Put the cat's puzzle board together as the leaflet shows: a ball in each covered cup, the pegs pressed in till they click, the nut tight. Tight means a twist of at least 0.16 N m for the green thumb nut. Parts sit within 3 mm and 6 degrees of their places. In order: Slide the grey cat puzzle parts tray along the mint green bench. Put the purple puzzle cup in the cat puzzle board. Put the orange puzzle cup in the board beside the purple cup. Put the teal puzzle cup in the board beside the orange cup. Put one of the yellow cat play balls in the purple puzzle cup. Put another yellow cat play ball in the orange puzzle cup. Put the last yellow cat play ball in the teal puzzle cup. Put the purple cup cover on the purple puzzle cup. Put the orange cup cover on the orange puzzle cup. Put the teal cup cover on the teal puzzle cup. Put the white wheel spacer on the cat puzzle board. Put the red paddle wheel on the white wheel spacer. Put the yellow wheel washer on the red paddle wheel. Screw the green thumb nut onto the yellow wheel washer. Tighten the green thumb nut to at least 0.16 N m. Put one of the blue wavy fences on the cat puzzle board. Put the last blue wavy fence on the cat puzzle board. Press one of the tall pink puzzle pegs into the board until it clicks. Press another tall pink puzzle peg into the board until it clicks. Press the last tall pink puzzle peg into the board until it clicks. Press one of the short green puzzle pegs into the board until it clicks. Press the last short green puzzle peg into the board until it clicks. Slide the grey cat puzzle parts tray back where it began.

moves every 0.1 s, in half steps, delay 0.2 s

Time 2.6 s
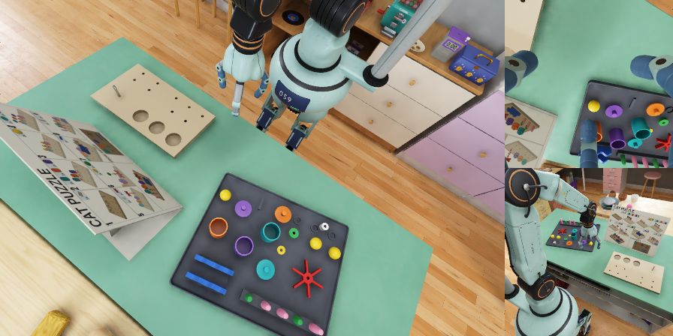C564 R508616354501600501577500436088t500442646i543525647m457525647e557498401

R539526447498508499500t500511500i490494500m510494500
R541528448498508499500t500512500i490494500m510494500
R539528447498508499500t500512500i490494500m510494500
R539528447498506499500t500512500i490494500m510494500
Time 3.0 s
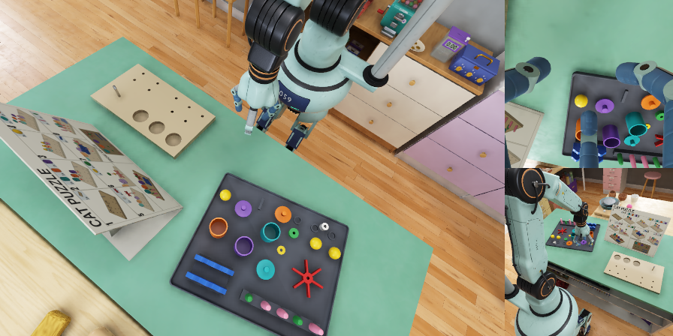C564 R518623341501600501573500432059t500456646i529517647m471517647e555500394

R539530447498506499500t500512500i495497500m505497500
R541532448498508499500t500512500i496498500m504498500
R538534448498508499500t500502499i496498498m504498498
R537536450498506499500t500510496i483490492m517490492
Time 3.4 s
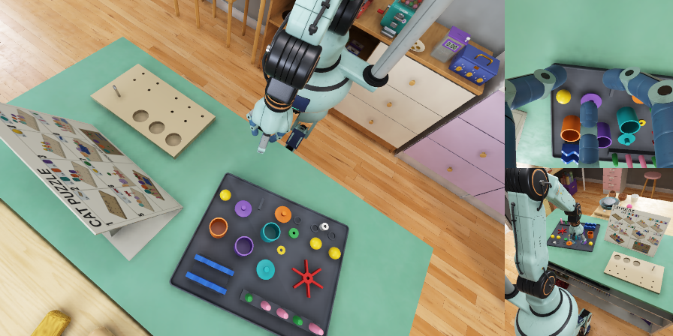C564 R527630329501600501569500428034t500471647i520512647m480512647e553504386

R536538452498506499500t500503499i496498498m504498498
R535542454498506499500t500514495i487492493m513492493
R533548457500506500500t500499502i508505504m492505504
R528552461500506500500t500499501i502501502m498501502
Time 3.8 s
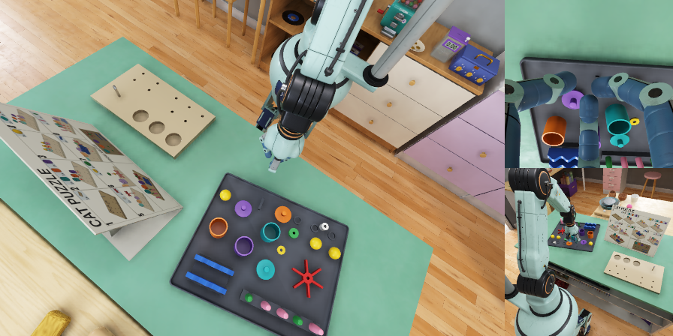C564 R536638318501600500565500424014t500479644i510506643m490506643e553509375

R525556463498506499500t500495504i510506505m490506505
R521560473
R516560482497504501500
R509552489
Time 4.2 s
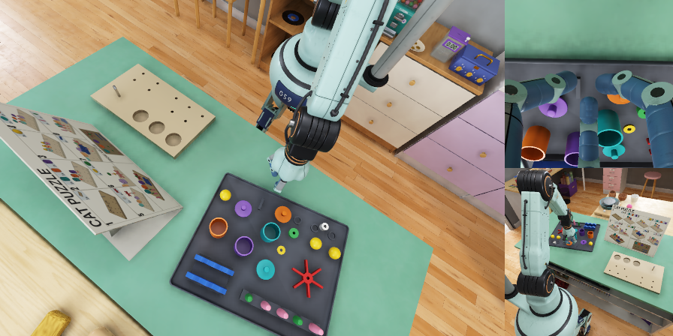C564 R542648311501600501562500422019t500479645i513508645m487508645e553517364

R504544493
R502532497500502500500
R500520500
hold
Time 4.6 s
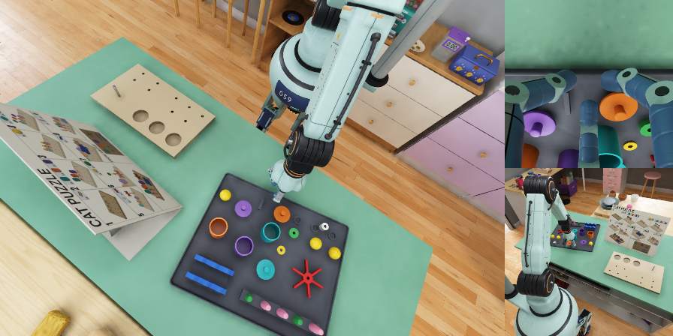C564 R544661308500600500561500421026t500479647i518510646m482510646e552524356

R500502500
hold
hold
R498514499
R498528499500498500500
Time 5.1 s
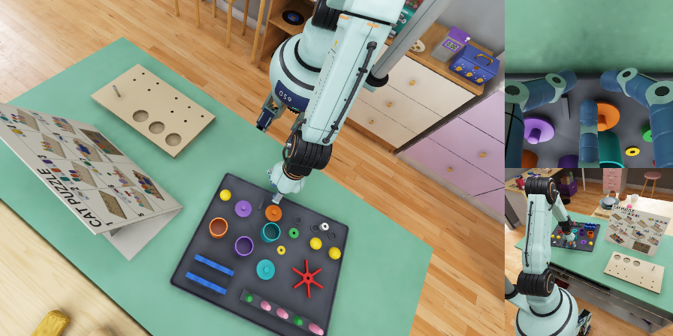C564 R544663308500600500560500420026t500479647i518510646m482510646e552526354

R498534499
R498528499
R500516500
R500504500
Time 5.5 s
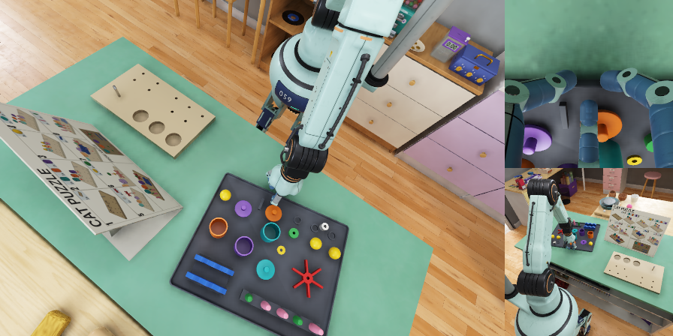C564 R544667308500600500561500421026t500479647i518510646m482510646e551529351

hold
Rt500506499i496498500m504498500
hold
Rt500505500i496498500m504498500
